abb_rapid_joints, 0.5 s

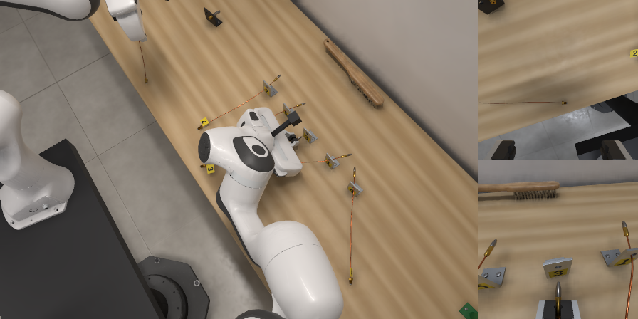R joints -15 72 67 99 -132 73 -72, 709 17 45, 81 -14 -58, -17 -99 0, 4. L joints 61 -30 -71 135 -30 56 -190, 533 468 211, 7 -6 -100, -33 -94 3, 80. Camera 402 -320 954, 16 37 -91, 83 -55 -8
T_ROB_R: MoveAbsJ [-15.4,71.8,67.4,98.5,-132.2,73.2,-72.4], vmax, fine, tool0;
T_ROB_R: g_MoveTo 4.4;
T_ROB_L: MoveAbsJ [61.3,-30.4,-71.2,134.7,-30.4,56.3,-189.9], vmax, fine, tool0;
T_ROB_L: g_MoveTo 80.0;

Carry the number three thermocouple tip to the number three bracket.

T_ROB_R: MoveAbsJ [-15.4,71.9,67.1,97.0,-132.3,71.3,-73.8], vmax, fine, tool0;
T_ROB_R: g_MoveTo 0.0;
